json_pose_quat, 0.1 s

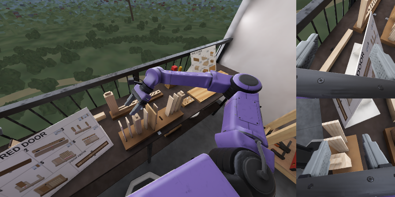R 447 -70 1070, -9 70 -71, 99 12 0, 58. L 490 397 1178, 52 -70 -49, -84 -53 -14, 94. Base. Camera 124 -31 1482, 62 -27 -73, -40 -92 0
{"right": {"position": [0.447, -0.070, 1.070], "rotation": [0.287, -0.612, -0.692, -0.255], "gripper": 0.058}, "left": {"position": [0.490, 0.397, 1.178], "rotation": [0.187, 0.738, -0.449, 0.468], "gripper": 0.094}, "base": [0.000, 0.000, 0.000]}

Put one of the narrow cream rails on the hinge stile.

{"right": {"position": [0.420, -0.086, 1.060], "rotation": [0.294, -0.599, -0.703, -0.246]}, "left": {"position": [0.490, 0.396, 1.179], "rotation": [0.186, 0.738, -0.449, 0.468]}}
